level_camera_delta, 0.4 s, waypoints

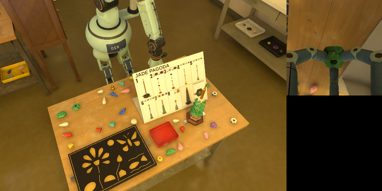R 63 969 900, 1 100 -1, 30 -1 -95, 28, tips 0 -23 132, 19 10 132, -19 11 132. Base. Camera 1029, -1 79 61, 100 2 0

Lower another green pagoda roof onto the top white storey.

R500354487501513500486t500504499i494497497m506496496 B500500500
